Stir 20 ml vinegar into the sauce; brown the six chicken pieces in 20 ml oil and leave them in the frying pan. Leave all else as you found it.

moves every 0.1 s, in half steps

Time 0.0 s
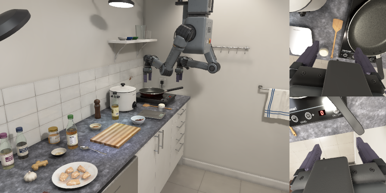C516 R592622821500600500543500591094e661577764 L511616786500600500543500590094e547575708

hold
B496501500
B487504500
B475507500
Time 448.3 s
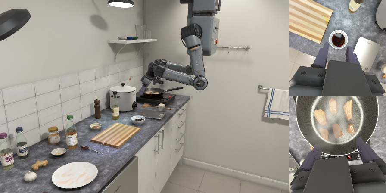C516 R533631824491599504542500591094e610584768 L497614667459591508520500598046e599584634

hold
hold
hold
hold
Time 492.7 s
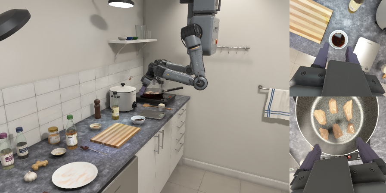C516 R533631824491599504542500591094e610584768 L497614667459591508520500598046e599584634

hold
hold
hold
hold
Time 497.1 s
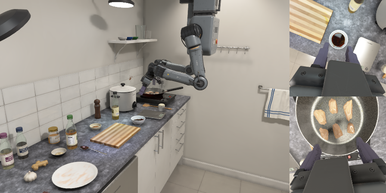C516 R533631824491599504542500591094e610584768 L497614667459591508520500598046e599584634

hold
hold
hold
hold
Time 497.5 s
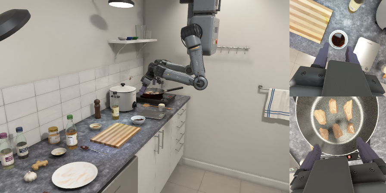C516 R533631824491599504542500591094e610584768 L497614667459591508520500598046e599584634

hold
hold
hold
hold
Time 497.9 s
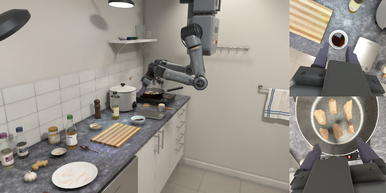C516 R533631824491599504542500591094e610584768 L497614667459591508520500598046e599584634

hold
hold
hold
hold
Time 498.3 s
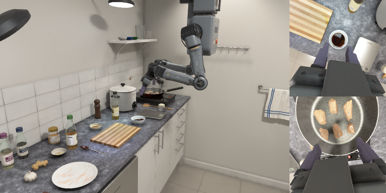C516 R533631824491599504542500591094e610584768 L497614667459591508520500598046e599584634

hold
hold
hold
hold
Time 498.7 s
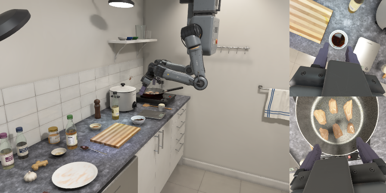C516 R533631824491599504542500591094e610584768 L497614667459591508520500598046e599584634

hold
hold
hold
hold
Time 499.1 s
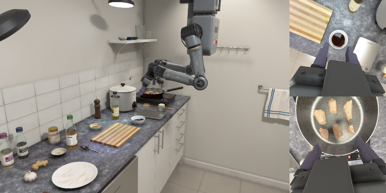C516 R533631824491599504542500591094e610584768 L497614667459591508520500598046e599584634

hold
hold
hold
hold
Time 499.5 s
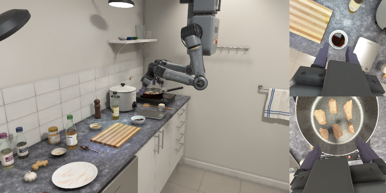C516 R533631824491599504542500591094e610584768 L497614667459591508520500598046e599584634

hold
hold
hold
hold
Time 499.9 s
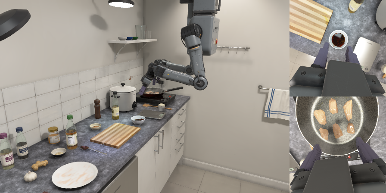C516 R533631824491599504542500591094e610584768 L497614667459591508520500598046e599584634

hold
hold
hold
hold
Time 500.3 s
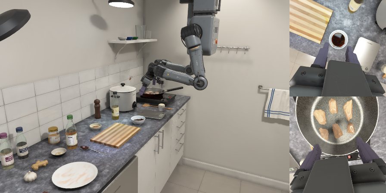C516 R533631824491599504542500591094e610584768 L497614667459591508520500598046e599584634

hold
hold
hold
hold
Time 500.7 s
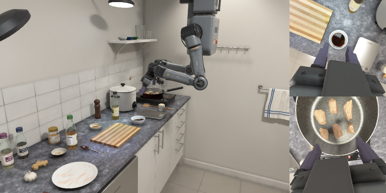C516 R533631824491599504542500591094e610584768 L497614667459591508520500598046e599584634

hold
hold
hold
hold
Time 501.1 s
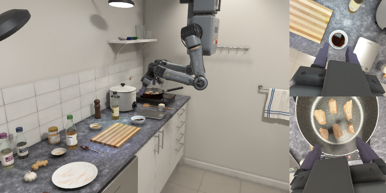C516 R533631824491599504542500591094e610584768 L497614667459591508520500598046e599584634

hold
hold
hold
hold
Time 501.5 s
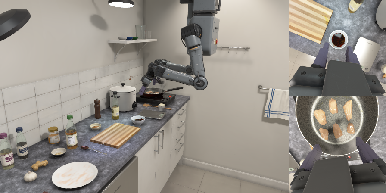C516 R533631824491599504542500591094e610584768 L497614667459591508520500598046e599584634

hold
hold
hold
hold
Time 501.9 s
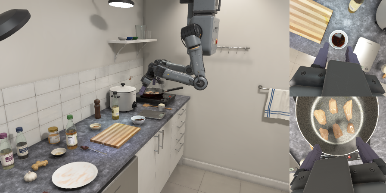C516 R533631824491599504542500591094e610584768 L497614667459591508520500598046e599584634

hold
hold
hold
hold
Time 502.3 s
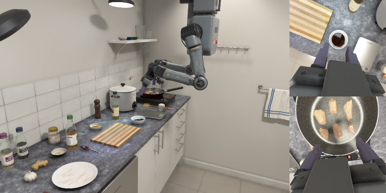C516 R533631824491599504542500591094e610584768 L497614667459591508520500598046e599584634

hold
hold
hold
hold
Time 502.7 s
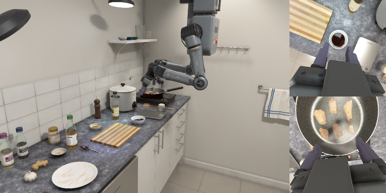C516 R533631824491599504542500591094e610584768 L497614667459591508520500598046e599584634

hold
hold
hold
hold
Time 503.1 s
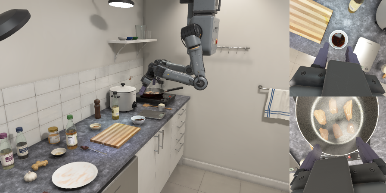C516 R533631824491599504542500591094e610584768 L497614667459591508520500598046e599584634

hold
hold
hold
hold
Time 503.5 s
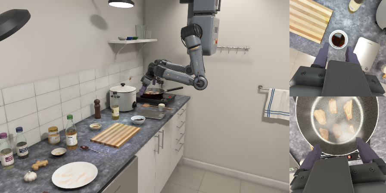C516 R533631824491599504542500591094e610584768 L497614667459591508520500598046e599584634

hold
hold
hold
hold
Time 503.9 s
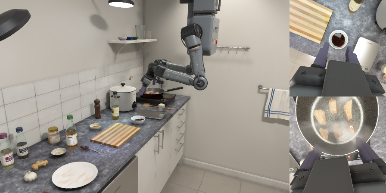C516 R533631824491599504542500591094e610584768 L497614667459591508520500598046e599584634

hold
hold
hold
hold
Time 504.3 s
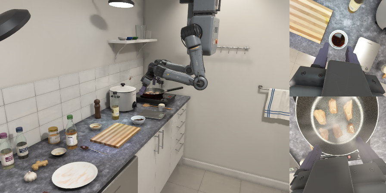C516 R533631824491599504542500591094e610584768 L497614667459591508520500598046e599584634

hold
hold
hold
hold
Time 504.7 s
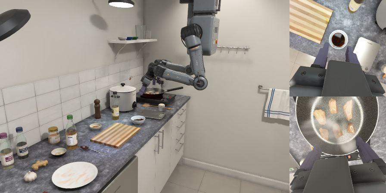C516 R533631824491599504542500591094e610584768 L497614667459591508520500598046e599584634

hold
hold
hold
hold
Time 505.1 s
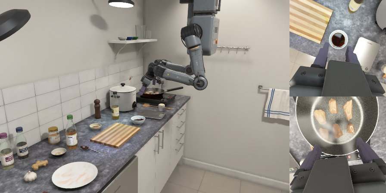C516 R533631824491599504542500591094e610584768 L497614667459591508520500598046e599584634

hold
hold
hold
hold
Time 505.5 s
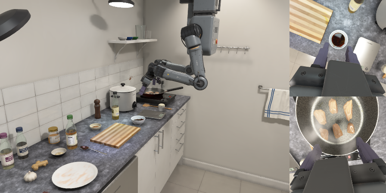C516 R533631824491599504542500591094e610584768 L497614667459591508520500598046e599584634

hold
hold
hold
hold
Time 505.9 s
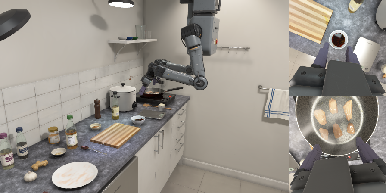C516 R533631824491599504542500591094e610584768 L497614667459591508520500598046e599584634

hold
hold
hold
hold
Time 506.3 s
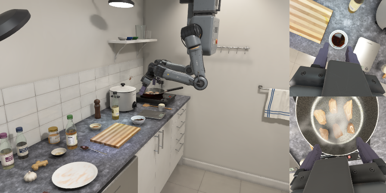C516 R533631824491599504542500591094e610584768 L497614667459591508520500598046e599584634

hold
hold
hold
hold
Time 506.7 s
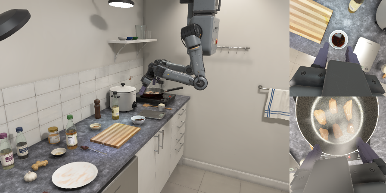C516 R533631824491599504542500591094e610584768 L497614667459591508520500598046e599584634

hold
hold
hold
hold
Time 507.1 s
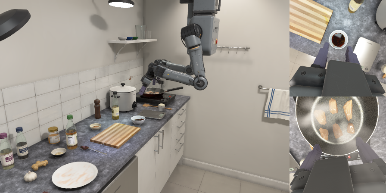C516 R533631824491599504542500591094e610584768 L497614667459591508520500598046e599584634

hold
hold
hold
hold
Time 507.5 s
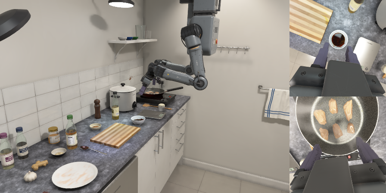C516 R533631824491599504542500591094e610584768 L497614667459591508520500598046e599584634

hold
hold
hold
hold
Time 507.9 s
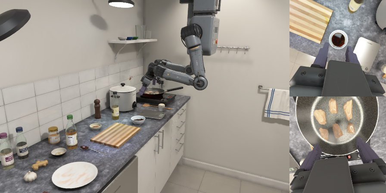C516 R533631824491599504542500591094e610584768 L497614667459591508520500598046e599584634

hold
hold
hold
hold
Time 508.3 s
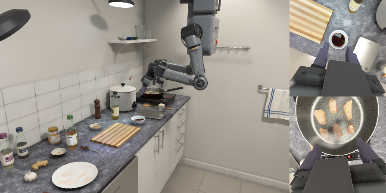C516 R533631824491599504542500591094e610584768 L497614667459591508520500598046e599584634

hold
hold
hold
hold
